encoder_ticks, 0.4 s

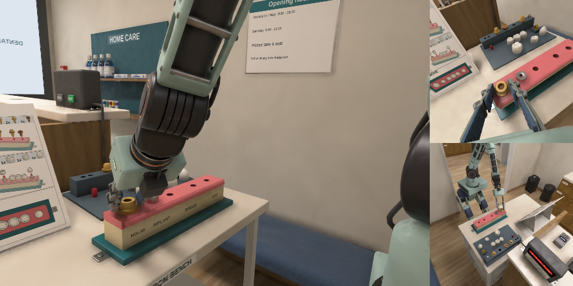R joints -61 20 -54 139 57 -15 161, 511 -25 100, 65 -32 -69, -44 -90 1, 38. Torso joints 348. Camera 130 314 315, 49 -85 -20, -86 -50 4
1350,2278,1439,3632,2696,1877,3877,38,348

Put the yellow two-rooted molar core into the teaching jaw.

1362,2267,1453,3635,2697,1870,3866,51,347
